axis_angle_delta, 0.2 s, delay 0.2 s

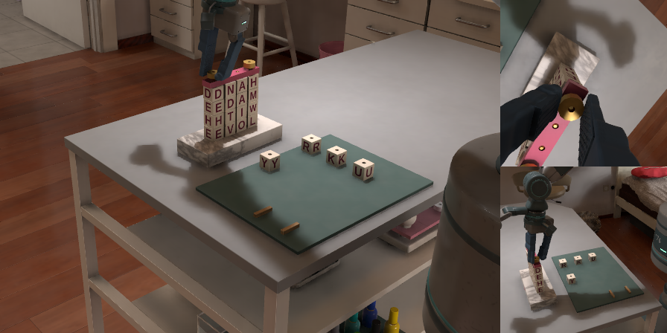R 733 94 184, 17 7 -98, 91 38 19, 24. Base. Camera -387 827 679, 70 -53 -47, -59 -81 2

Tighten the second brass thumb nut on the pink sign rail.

position: 0.2 -1.0 0.0; rotation: 0.00 -0.01 -1.00 49.7; gripper: 1.4
base: 0.0 0.0 0.0
